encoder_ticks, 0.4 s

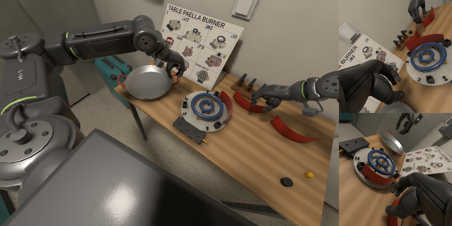R joints 96 46 -106 93 115 -46 -39, 543 -129 125, 2 -1 -100, 28 96 0, 28, tips 12 19 105, 20 59 105, 6 60 105, -8 34 56, -18 33 50. L joints 81 69 -79 120 78 -59 19, 488 217 172, 0 0 -100, -83 56 0, 20, tips 12 -23 104, 20 -55 105, 5 -55 105, -8 -34 55, -18 -33 50. Torso joints 665. Base. Head 29 58. Camera 115 34 541, 47 26 -84, 49 -87 0
3142,2570,839,3110,3356,1529,1609,28,12,19,105,20,59,105,6,60,105,-8,34,56,-18,33,50,2973,2837,1149,3414,2931,1382,2263,20,12,-23,104,20,-55,105,5,-55,105,-8,-34,55,-18,-33,50,665,0,0,2048,2379,2702

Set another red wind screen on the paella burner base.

3256,2681,678,3239,3048,1657,2155,28,12,19,105,20,60,105,6,60,105,-9,34,56,-18,33,50,2972,2837,1148,3414,2928,1383,2264,20,12,-23,104,20,-55,105,5,-56,106,-9,-34,55,-17,-33,49,666,0,0,2048,2379,2702
